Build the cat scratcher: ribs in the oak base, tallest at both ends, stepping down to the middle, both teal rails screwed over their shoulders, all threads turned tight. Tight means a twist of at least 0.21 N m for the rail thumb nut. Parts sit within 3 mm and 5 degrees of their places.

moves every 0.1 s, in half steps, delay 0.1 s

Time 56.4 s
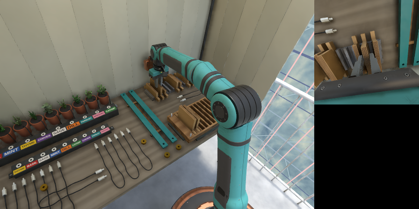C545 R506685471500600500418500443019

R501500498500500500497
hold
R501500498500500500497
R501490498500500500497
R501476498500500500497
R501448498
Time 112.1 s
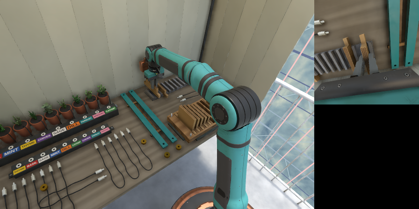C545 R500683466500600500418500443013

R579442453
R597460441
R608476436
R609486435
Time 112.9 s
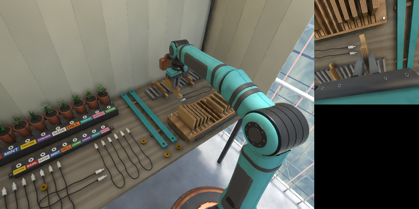C545 R532669447499600500418500443013

R610494433
R609494435
R609496435
R609504435
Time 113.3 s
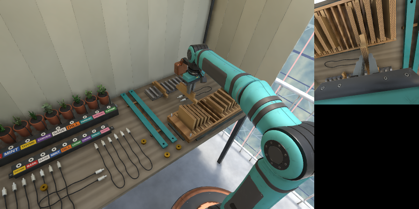C545 R551668435499600500418500443013

R606516435
R592534445
R567556459
R542570475
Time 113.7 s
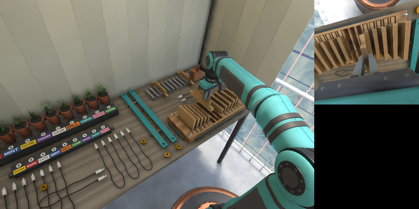C545 R570670424499600500418500443013

R520574489
R506562495
R500546497
R500526497
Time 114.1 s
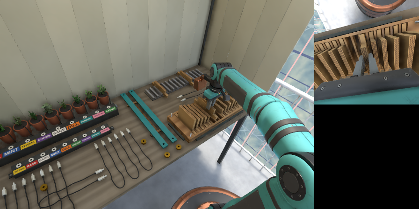C545 R576683421500600500418500443013

hold
R500504500
hold
hold
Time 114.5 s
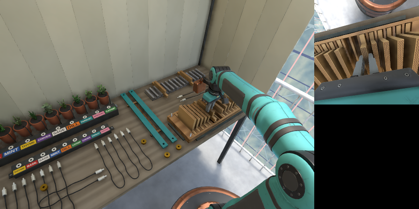C545 R576686421500600500418500443013

hold
R501510498
R501518498
R501528498
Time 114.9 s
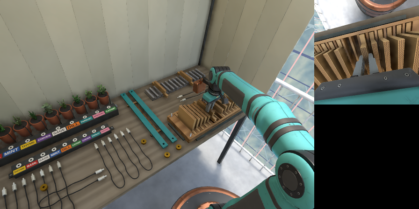C545 R576687421500600500418500443013

R501530498
R501530498
R501526498
hold
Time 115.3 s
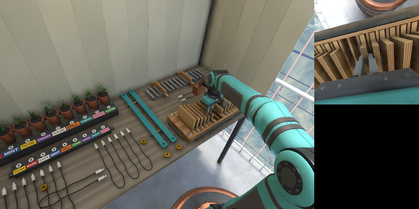C545 R576692421500600500418500443013

hold
R501504498500500500506
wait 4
R501500498
hold
hold
hold
R501502498500500500510
R501502498500500500506
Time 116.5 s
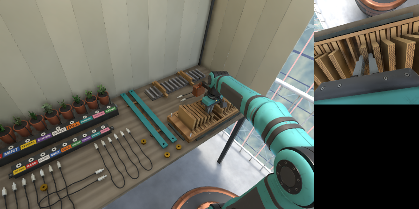C545 R576693421500600500418500443013

hold
R498502499501500498500
hold
hold
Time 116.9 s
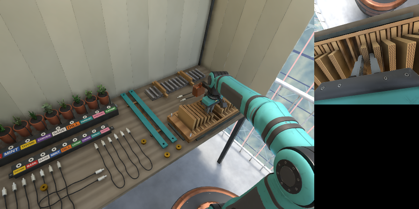C545 R576693421500600500418500443019

R501494498
R501482498
R501462498
R498436499
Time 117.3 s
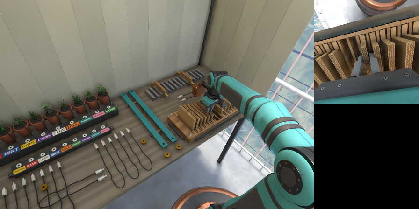C545 R576692421500600500418500443019

R488420506
R467420526
R444438546
R423460565
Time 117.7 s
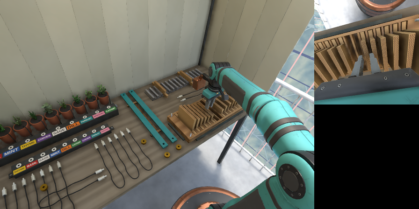C545 R574679423500600500418501443019

R409480575
R401494582
R400500584
R400504584
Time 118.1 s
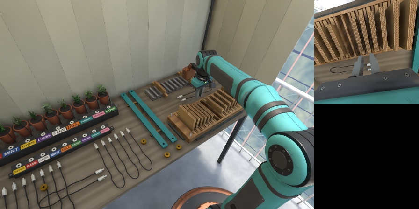C545 R561674434501600500418501443019

R401504582
R401506582
R401506582
R401508582
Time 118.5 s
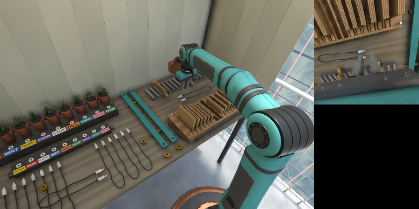C545 R540674451501600500418501443019

R401514582
R405524580
R412540573
R432558555
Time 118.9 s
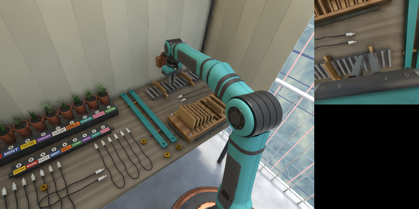C545 R524676465501600500418501443019

R455572537
R480578518
R494570505
R501552498
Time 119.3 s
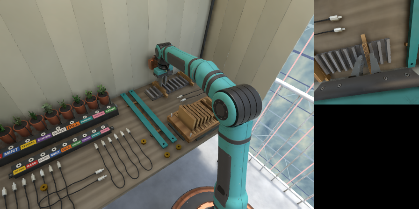C545 R512688475501600500418501443019

R502530497
R502514497
R501506498
hold
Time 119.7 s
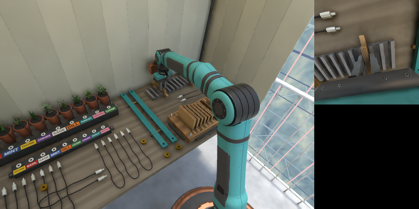C545 R513695475500600500418500443019

hold
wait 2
R501500498500500500492
hold
R500498500500500500497
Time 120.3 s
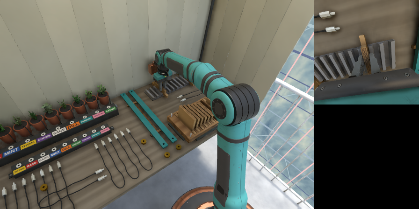C545 R513696475500600500418500443014

R498488499
R500472497500500500497
R509448491500500500497
R521428483500500500497
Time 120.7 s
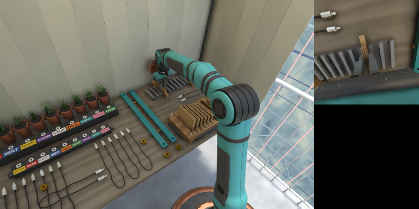C545 R512694475500600500418500443014

R548426466
R575436445
R595454430
R605470422
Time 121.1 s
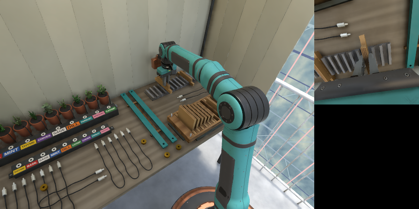C545 R520681470500600500418500443013

R608480422500500500500
R609486420
R609488420
R608490419
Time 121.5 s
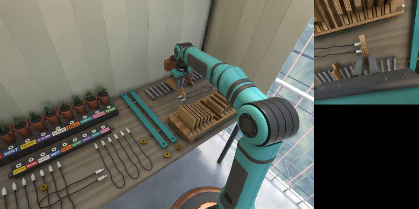C545 R539677456500600500418500443013

R608488419
R608488419
R609492420
R609500420
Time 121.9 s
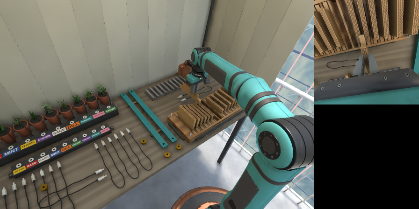C545 R556675444500600500418500443013

R601514424
R590532434
R565552452
R538564473
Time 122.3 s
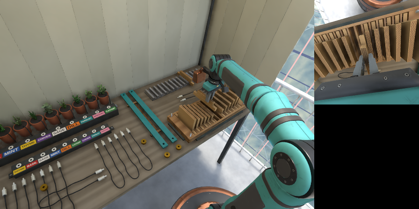C545 R577676428500600500418500443013

R515558489
R505544496
R501524498
hold
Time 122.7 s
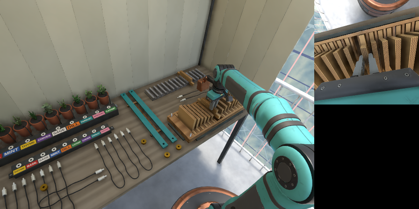C545 R582687425500600500418500443013

hold
hold
R498502499
R498506499
R500512500
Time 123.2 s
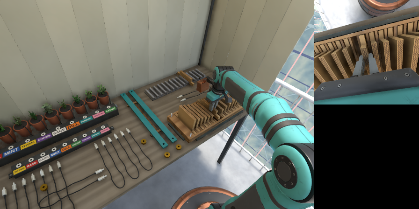C545 R582688425500600500418500443013

R501516498
R501524498
R500530497
R501530498
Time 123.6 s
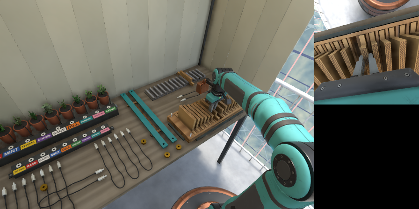C545 R581691425500600500418500443013

R501524498
R501514498
hold
R500504497500500500506
